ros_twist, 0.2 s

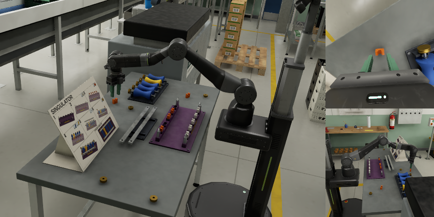R 797 52 64, 0 0 -100, -38 -93 0, 40. Base. Camera 81 1790 916, 21 -87 -44, -96 -28 9

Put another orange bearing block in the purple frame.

twist: {linear: {x: 0.004, y: -0.003, z: -0.093}, angular: {x: 0.00, y: 0.00, z: 0.00}}
gripper: {position: 0.040}
cmd_vel: {linear: {x: 0.000, y: 0.000}, angular: {z: 0.00}}
